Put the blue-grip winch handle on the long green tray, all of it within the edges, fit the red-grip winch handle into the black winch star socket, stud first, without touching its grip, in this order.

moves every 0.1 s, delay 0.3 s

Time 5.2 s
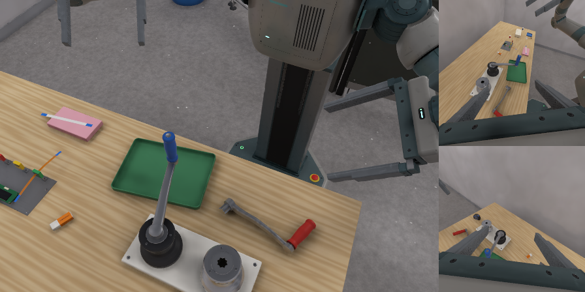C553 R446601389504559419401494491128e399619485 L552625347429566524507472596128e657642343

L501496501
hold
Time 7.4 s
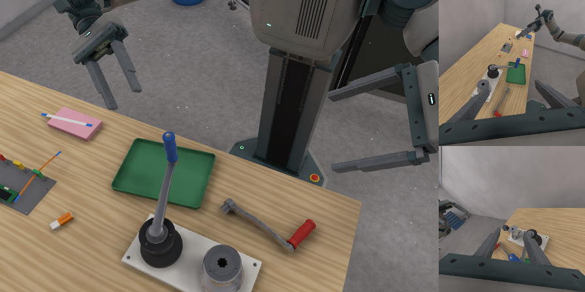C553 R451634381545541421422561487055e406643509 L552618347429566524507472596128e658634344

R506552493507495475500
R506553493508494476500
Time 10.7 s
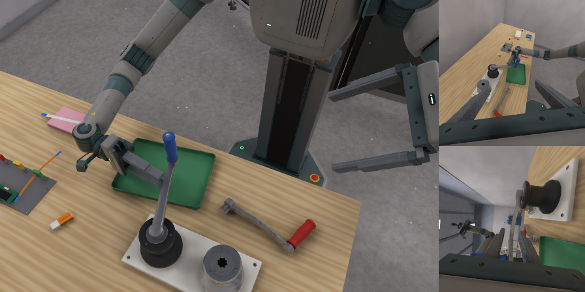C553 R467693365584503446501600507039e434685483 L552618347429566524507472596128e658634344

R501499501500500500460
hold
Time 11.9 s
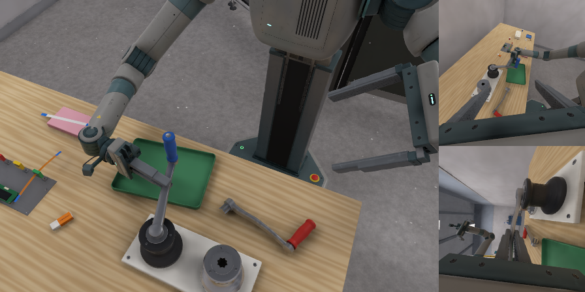C553 R469693364584503446501600507011e435686482 L552618347429566524507472596128e658634344

R501487502
R500487502
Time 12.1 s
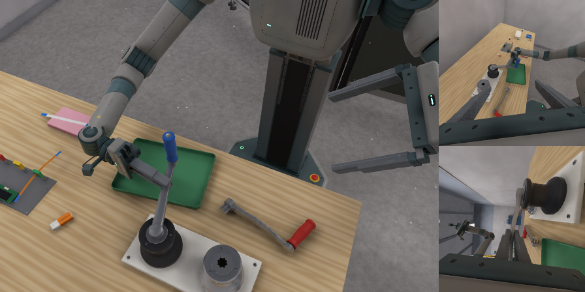C553 R469693364584503446501600507012e435686483 L552618347429566524507472596128e658634344

R500488501
R500490501
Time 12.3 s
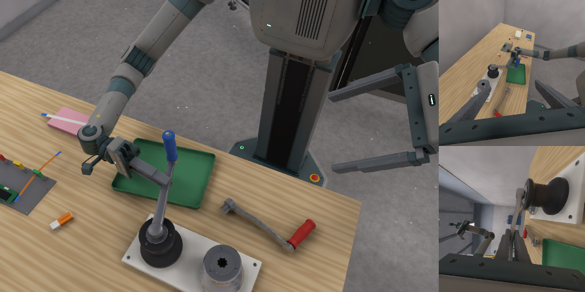C553 R469691364584503446500600506012e434685483 L552618347429566524507472596128e658634344

R500490501
R501490501e501501498
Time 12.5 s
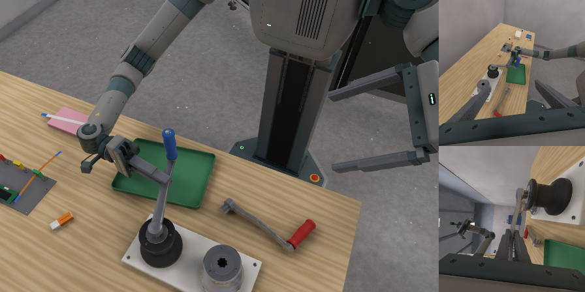C553 R469689364584502447500600504011e434685483 L552618347429566524507472596128e658634344

R501491501
hold
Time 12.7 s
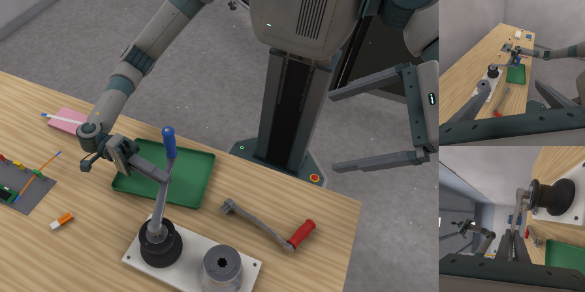C553 R469688364585502447500600504011e434685483 L552618347429566524507472596128e658634344

hold
R500497501
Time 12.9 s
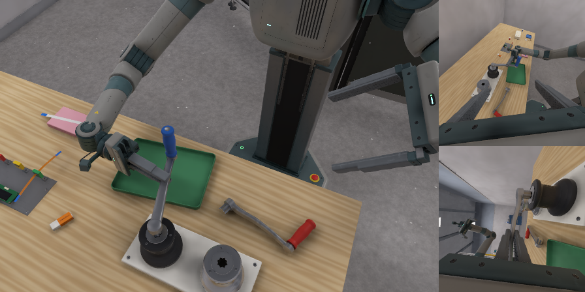C553 R469687364585502447500600504011e434685483 L552618347429566524507472596128e658634344

hold
R500498501
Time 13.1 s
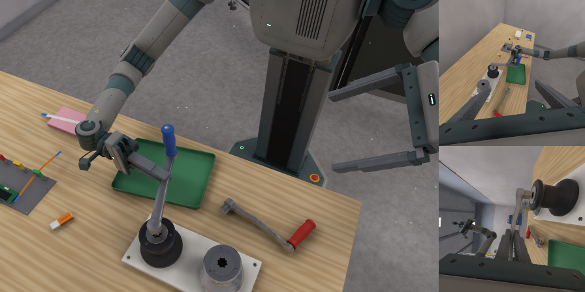C553 R469686364585502447500600504011e434685483 L552618347429566524507472596128e658634344

hold
R500497502
R500493502499500501500
R499490503497500504500
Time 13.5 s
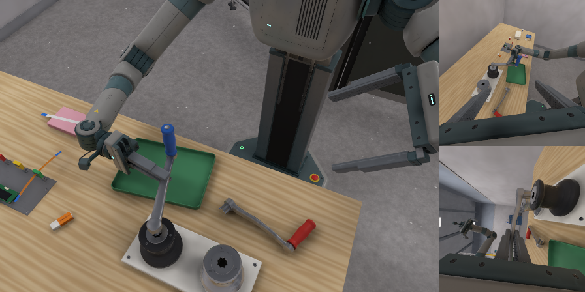C553 R469686364585502447500600504011e434685483 L552618347429566524507472596128e658634344

R498489505495499509500
R497492507493498513500
R496497510491497518500
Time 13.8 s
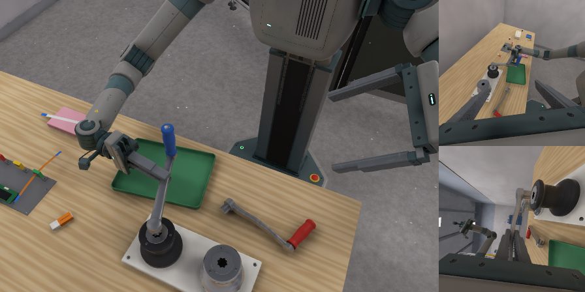C553 R469685364585502447500600504011e434685483 L552618347429566524507472596128e658634344

R495503511489496521500
R494507512488495523500
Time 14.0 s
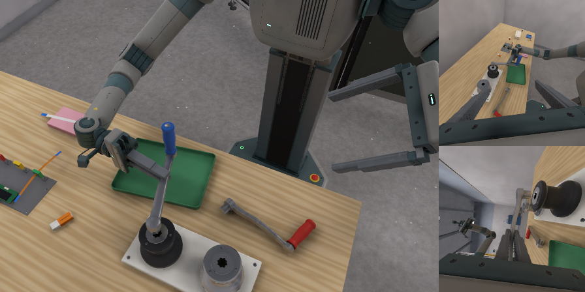C553 R469684365584504447497600503011e433684483 L552618347429566524507472596128e658634344

R494509512488494523500
R494510513488493523500
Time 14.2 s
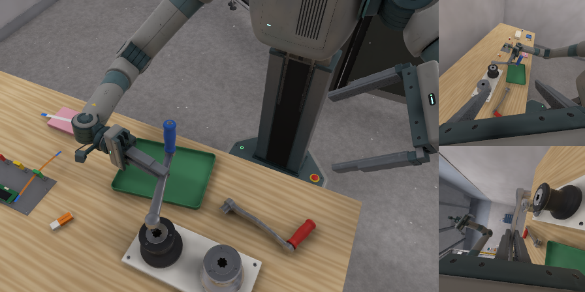C553 R468683366585509447488599498011e431682484 L552618347429566524507472596128e658634344

R493510513488493523500
R493510513488492523500
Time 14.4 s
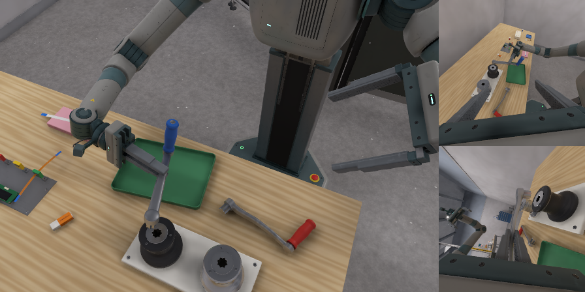C553 R467684367584516449477597492011e429680485 L552618347429566524507472596128e658634344

R493511513489491523500
R493511513489490523500
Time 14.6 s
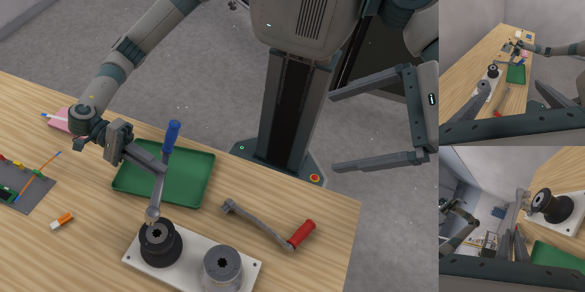C553 R467686369584523450465593485011e427678486 L552618347429566524507472596128e658634344

R494511513489489523500
R493511513489489523500
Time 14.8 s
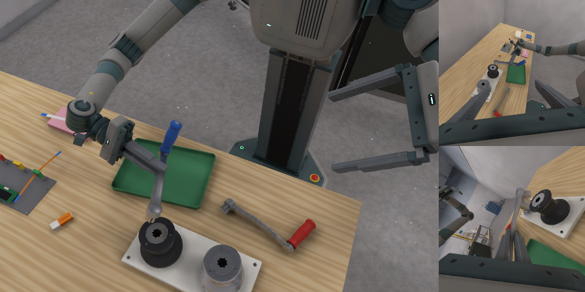C553 R466688371582530452455587478011e425677487 L552618347429566524507472596128e658634344

R493511513490488522500
R492512513490487521500
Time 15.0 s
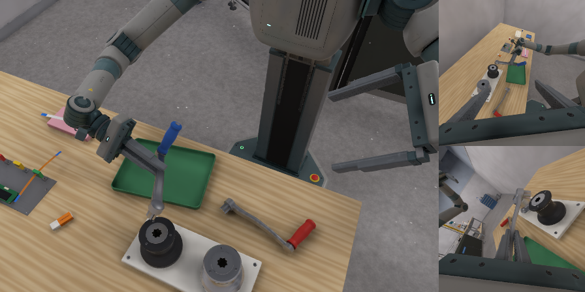C553 R464690373580540455444577469011e423674487 L552618347429566524507472596128e658634344

R492512513491486521500
R492513513491485521500
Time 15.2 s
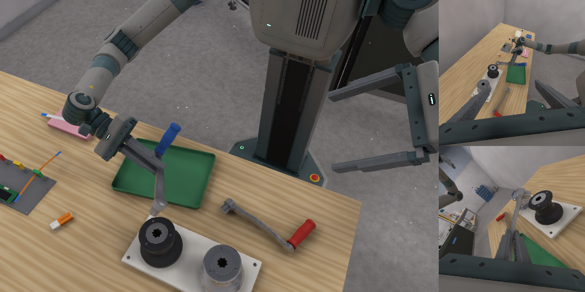C553 R463692375577547457437568461011e421672488 L552618347429566524507472596128e658634344

R492512513491485521500
R492513513492484520500
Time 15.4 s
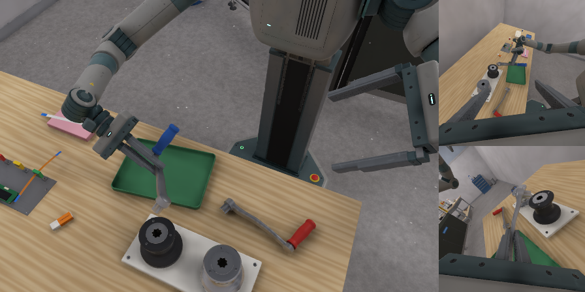C553 R462694376575552459434561456011e421671488 L552618347429566524507472596128e658634344

R492513513492484520500
R492513513493483519500
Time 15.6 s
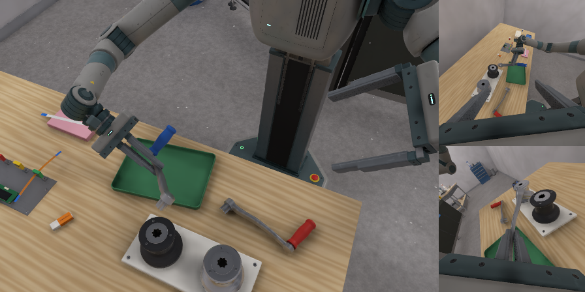C553 R461696378571560463431548446011e419669487 L552618347429566524507472596128e658634344

R492513514493482519500
R492513514493481519500
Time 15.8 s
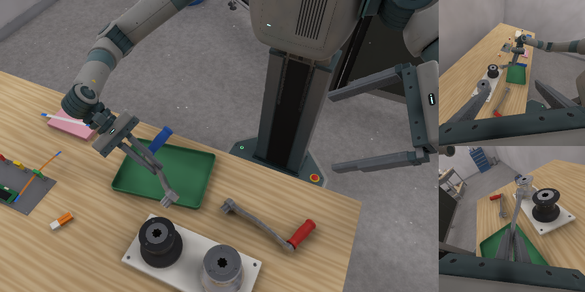C553 R460698380568564465431541440011e419668487 L552618347429566524507472596128e658634344

R492513514494481519500
R491514514495481518500
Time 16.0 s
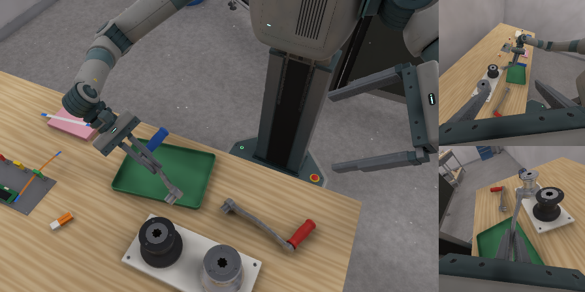C553 R459700382564570468433531433011e418667487 L552618347429566524507472596128e658634344

R492515514496480517500
R491515513496480516500
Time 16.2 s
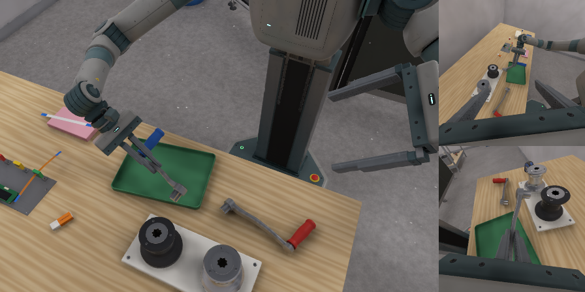C553 R457703384560575472437522425011e417665487 L552618347429566524507472596128e658634344

R492517512497481515500
R493520510497484513500
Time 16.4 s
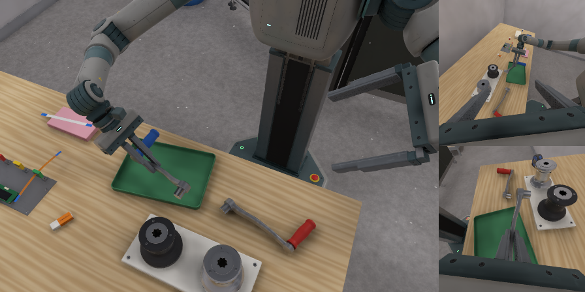C553 R456705386555580475443514419011e416664486 L552618347429566524507472596128e658634344

R495522508498488510500
R497521505
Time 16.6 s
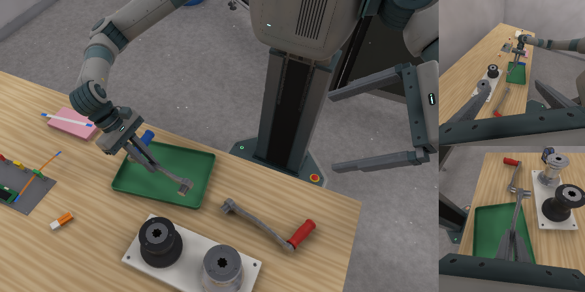C553 R454708388548585480453506412011e415663485 L552618347429566524507472596128e658634344

R498517504499496503500
hold
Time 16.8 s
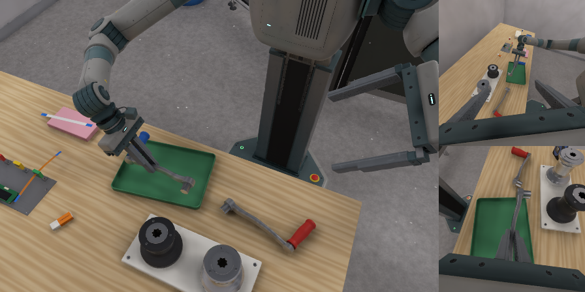C553 R454711389545588483459503409011e415663485 L552618347429566524507472596128e658634344

R500504502
hold
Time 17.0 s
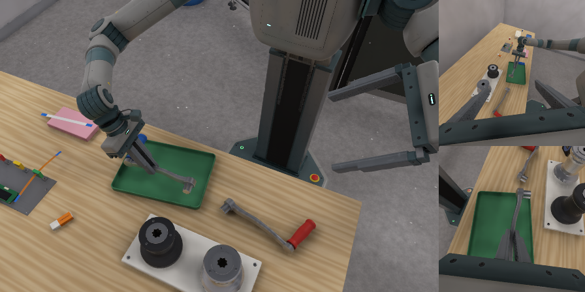C553 R453714390542589484464500407011e416663485 L552618347429566524507472596128e658634344

hold
hold
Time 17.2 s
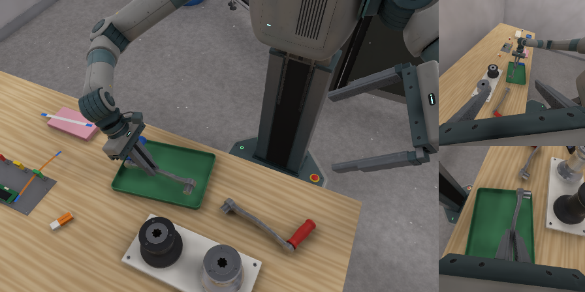C553 R453717390541590484466499406011e416664485 L552618347429566524507472596128e658634344

R501504501
R501509501501500500500
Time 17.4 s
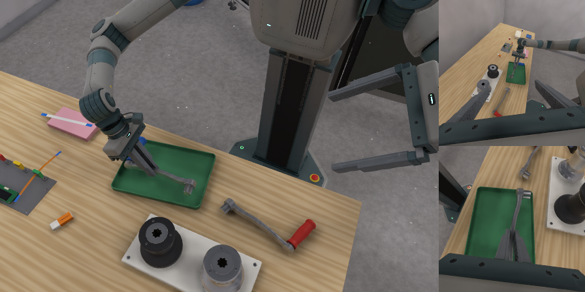C553 R453717390541590484466499406011e416664485 L552618347429566524507472596128e658634344

R501516501
R500519501
R501517500
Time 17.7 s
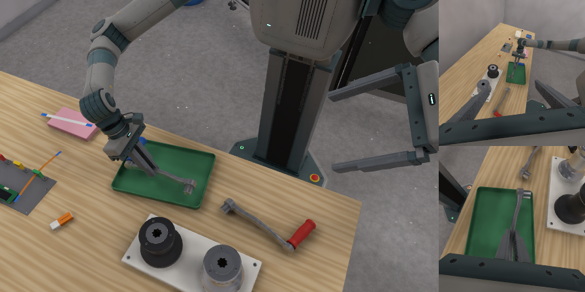C553 R453717390541590484466499406011e416664485 L552618347429566524507472596128e658634344

R500513500
hold
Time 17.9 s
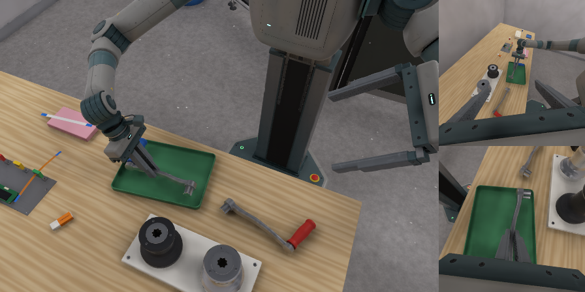C553 R453720390541590485466500406011e417665485 L552618347429566524507472596128e658634344

R500503501
hold
